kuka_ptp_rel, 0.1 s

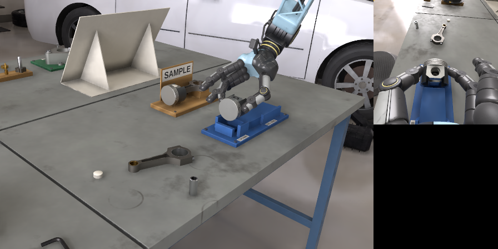R joints 41 67 -18 71 -124 -88 118, 649 -431 103, 24 74 -63, 96 -29 2, 55, tips 0 -41 176, 30 95 176, 0 37 178, -30 95 176. Torso joints 566. Camera 381 553 490, 35 -84 -42, -91 -41 5

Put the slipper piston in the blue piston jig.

PTP_REL {A1 0.08, A2 0.24, A3 -0.02, A4 -0.27, A5 0.03, A6 -0.06, A7 -0.01}
GRIP(40.7)
